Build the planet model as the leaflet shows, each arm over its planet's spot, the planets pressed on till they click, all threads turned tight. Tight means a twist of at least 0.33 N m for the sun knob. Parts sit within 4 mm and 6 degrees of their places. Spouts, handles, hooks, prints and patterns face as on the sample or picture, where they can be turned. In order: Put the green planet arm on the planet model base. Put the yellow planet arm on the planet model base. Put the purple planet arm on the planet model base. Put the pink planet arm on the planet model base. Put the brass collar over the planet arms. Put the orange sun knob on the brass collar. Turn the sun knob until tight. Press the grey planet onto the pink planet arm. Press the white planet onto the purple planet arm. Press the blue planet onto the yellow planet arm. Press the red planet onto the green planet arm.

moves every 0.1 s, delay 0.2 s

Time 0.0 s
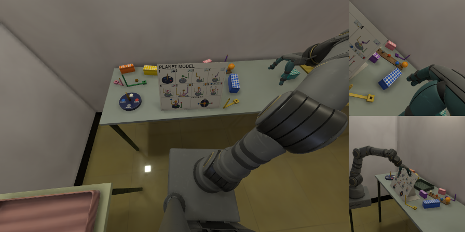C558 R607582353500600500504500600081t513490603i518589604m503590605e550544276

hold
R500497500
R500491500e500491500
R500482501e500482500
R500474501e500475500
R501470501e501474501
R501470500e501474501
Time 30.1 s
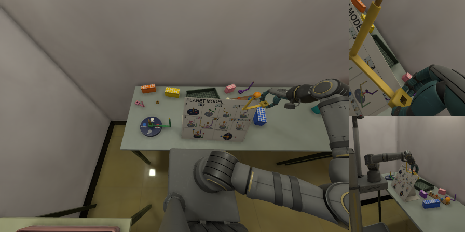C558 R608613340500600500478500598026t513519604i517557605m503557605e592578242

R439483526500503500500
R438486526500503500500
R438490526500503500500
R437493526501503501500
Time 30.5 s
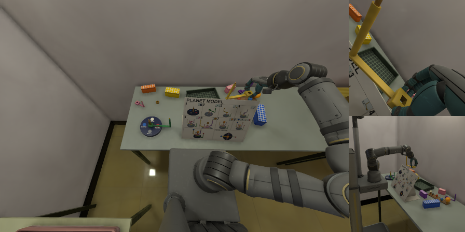C558 R587605349500600499482501598026t513519604i517557605m503557605e587568246

R436497525501504501500
R436501524
R436504523500503500500
R436507522500503500500
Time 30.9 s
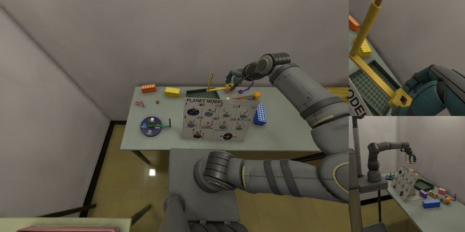C558 R564603359500600500486500599025t513519604i517557605m503557605e580558254

R436510520500504500500
R436514517500504501500
R436517515501504501500
R439520512501503501500
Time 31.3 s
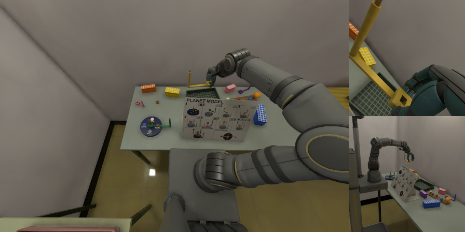C558 R542606366500600499490501600025t513519604i517557605m503557605e568549264

R446519508500503500500
R456518505500502500500e457494512
R462516503500502500500e470498511
R460518500501502500500e488502517
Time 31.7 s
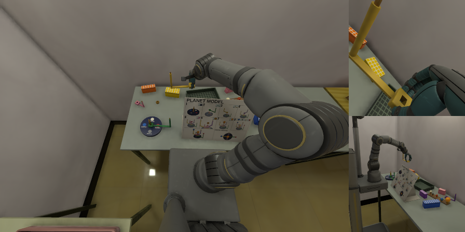C558 R521613370500600499494501600025t513519604i517557605m503557605e550544272

R451524497501503500500e498505526
R445531492500503500500
R443535487500503500500
R444535481500503501500
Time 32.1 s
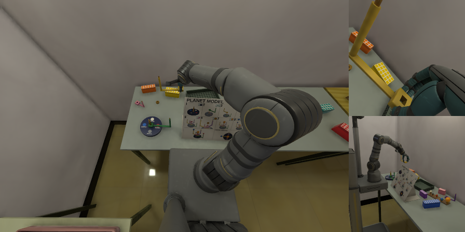C558 R505620370500600500498500600025t513519604i517557605m503557605e543544279

R446535476501503501500
R448535472501503501500
R450535469500503500500
R451534466500504500500e475518529
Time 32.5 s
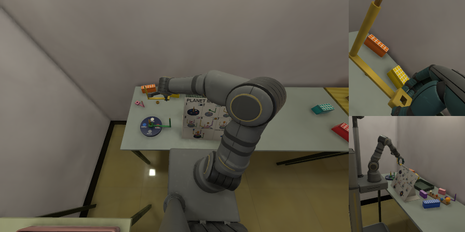C558 R486633364500600500502500600025t513519604i517557605m503557605e540547290

R453534464500504500500m500493499
R458533466500503501500
R464532469500503501500
R474526477
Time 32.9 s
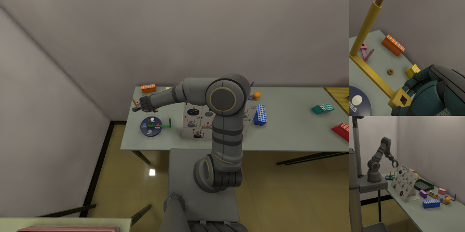C558 R468645352500600500506500600025t513519604i517557605m503557606e531553300

R483519485
R492510493
hold
hold
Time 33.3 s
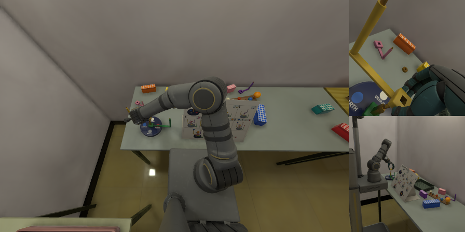C558 R459654344500600500508500600025t513519604i517557605m503557606e522560306

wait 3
R502499500
R503499500500501500500
hold
hold
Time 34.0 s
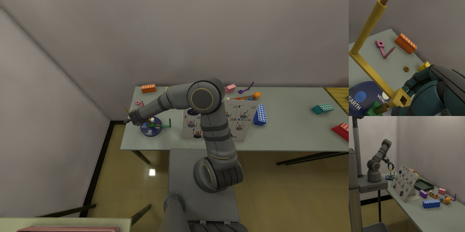C558 R458655344500600500508500600025t513519604i517557605m503557606e521561306

hold
R500501501500498499500
R499503502499497498500
R499506502
R500509501
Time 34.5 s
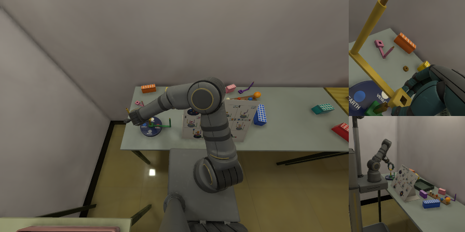C558 R459655344500600500509500600025t513519604i517557605m503557606e521560306

R501511500
R501513500i500488497m500492497
R501513500
R501512500
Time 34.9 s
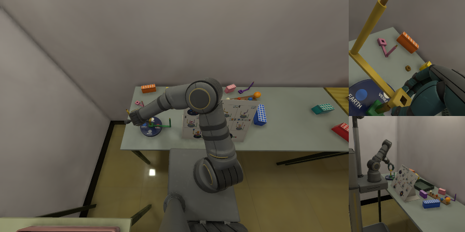C558 R458658344502600499507501600025t513519604i517557605m503557606e520562308

R501511500
R500511500
R500514501
R501519500
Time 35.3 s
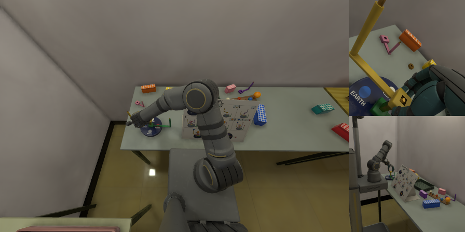C558 R458663344502600499507501600025t513519604i518557605m503557606e518565309

R501521500e494513509
R501520500e495513509
R501516501
R501513500
